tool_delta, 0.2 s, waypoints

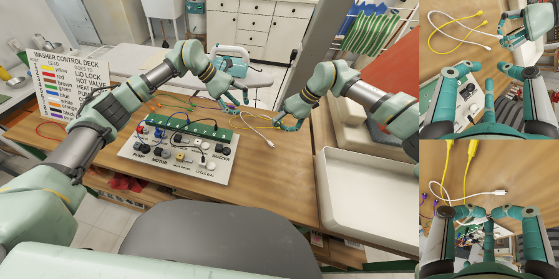R 271 492 463, -32 95 4, -14 0 -99, 12, tips 0 -15 132, 11 6 131, -12 7 132. L 107 399 480, 70 70 -9, 70 -71 -9, 34, tips 0 25 146, 21 -13 146, -22 -12 147. Base. Camera 1408, 0 78 63, 100 0 0

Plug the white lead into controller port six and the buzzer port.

R472502495504469464488t500505497i496497498m505495496 L500512513500500500499i500500500m501500500 B500500500
